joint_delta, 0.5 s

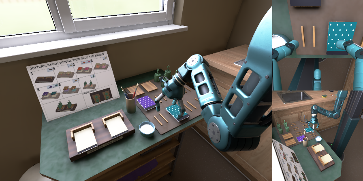R joints 6 -5 118 42 -104 108, 349 47 91, 0 1 -100, -17 -99 -1, 94, tips 0 -56 153, 48 28 153, -47 27 152. Torso joints 762. Base. Camera -103 266 551, 80 -10 -59, -14 -99 -2

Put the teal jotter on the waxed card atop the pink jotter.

R635541408500451364501t500499500i500500500m500500500 B500500500
